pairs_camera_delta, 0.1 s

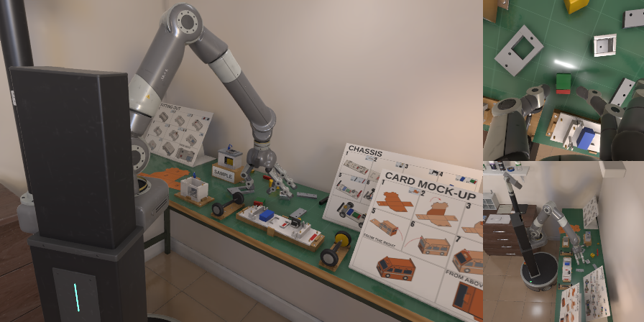R 75 104 1156, 1 88 47, 94 16 -30, 48, tips 0 -37 176, 30 125 157, 0 34 178, -30 123 158. Base. Camera 539, 7 -94 -33

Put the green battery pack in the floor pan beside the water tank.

position x=+0 y=+5 z=+2 rotation rx=+0.0 ry=-0.2 rz=+0.0 grip=+1 thumb thumb_x=+0 thumb_y=-1 thumb_z=+0 index index_x=+0 index_y=+0 index_z=+0 middle middle_x=+0 middle_y=+0 middle_z=+0 ring ring_x=+0 ring_y=+1 ring_z=-1 | base forward=+0 left=+0 turn_left=+0.0
